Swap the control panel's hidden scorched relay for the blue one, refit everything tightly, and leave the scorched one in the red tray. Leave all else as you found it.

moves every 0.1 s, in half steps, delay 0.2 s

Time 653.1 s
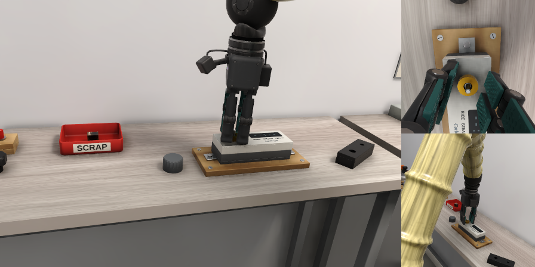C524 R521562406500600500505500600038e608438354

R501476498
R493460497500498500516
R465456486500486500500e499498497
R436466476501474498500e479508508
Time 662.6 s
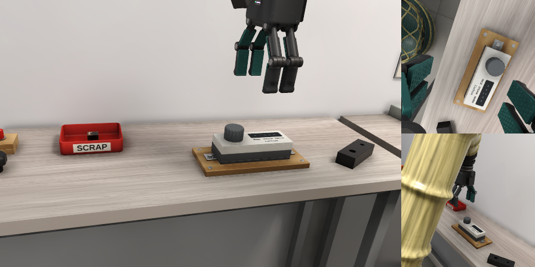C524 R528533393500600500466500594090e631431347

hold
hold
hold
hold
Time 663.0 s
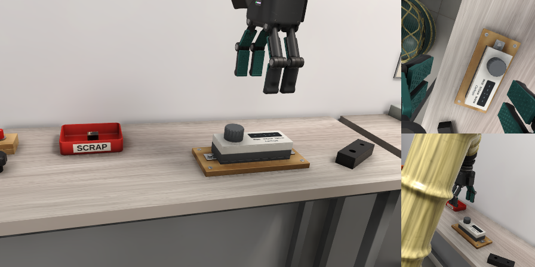C524 R528533393500600500466500594090e631431347

hold
hold
hold
hold
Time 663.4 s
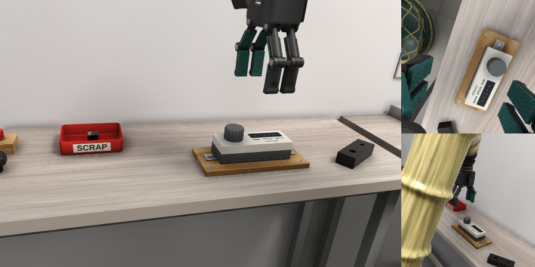C524 R528533393500600500466500594090e631431347

done
